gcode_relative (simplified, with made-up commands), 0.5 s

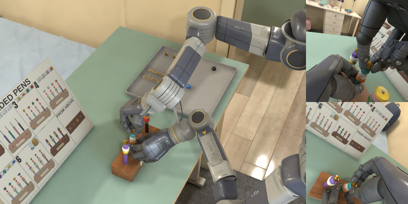R 557 -32 157, 0 1 -100, 88 -47 0, 6, tips 15 36 124, 24 58 125, 6 55 125, -10 41 61, -22 40 56. L 558 -33 86, 74 -36 -58, -43 -90 0, 4, tips 15 -39 124, 21 -56 125, 4 -60 125, -12 -53 122, -27 -55 109. Base. Camera 393 808 1111, 9 -71 -70, -99 -12 0

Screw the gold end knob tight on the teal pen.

T1 G91 G1 X-0.3 Y1.5 Z0.0 A-0.2 B-0.1 C-10.9 S12.6
T1 M100 (thumb) -0.5 -8.7 1.6
T1 M100 (index) 0.7 6.9 0.8
T1 M100 (middle) 0.0 5.6 0.7
T2 G91 G1 X0.0 Y0.9 Z0.0 A0.0 B0.0 C0.0 S0.0
